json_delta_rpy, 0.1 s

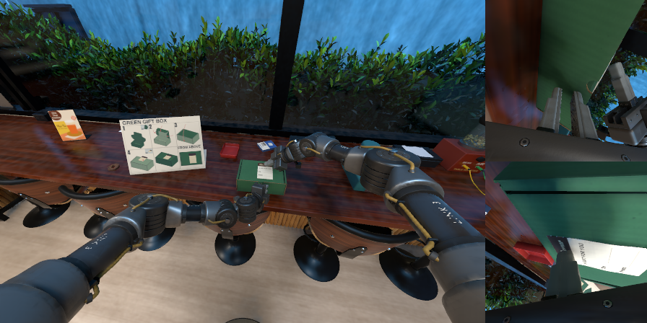R 768 -127 103, 43 52 -73, -89 13 -43, 0. L 636 -108 62, 80 -46 -40, 42 -5 91, 14. Base. Head 0 40. Camera 135 0 651, 77 0 -64, 0 -100 0

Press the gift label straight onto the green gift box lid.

{"right": {"position": {"x": -6.2, "y": 0.7, "z": 0.1}}}
